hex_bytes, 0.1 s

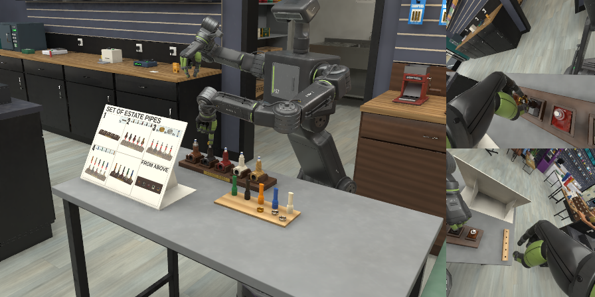R -132 290 1752, 0 100 0, -83 0 -56, 6, tips 15 32 124, 15 62 125, 7 44 74, -10 40 66, -21 39 59. L -46 518 1548, 0 100 0, 9 0 -100, 8, tips 15 -31 124, 16 -62 125, 6 -45 64, -10 -42 57, -21 -41 52. Base. Camera 642, 0 34 94, 100 -1 0

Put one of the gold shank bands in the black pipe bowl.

800800800800800800F0C8008008008008008008008008008008008008008008007F67FD833800800800FFF800800800800800800800800800800800800800800800800800800
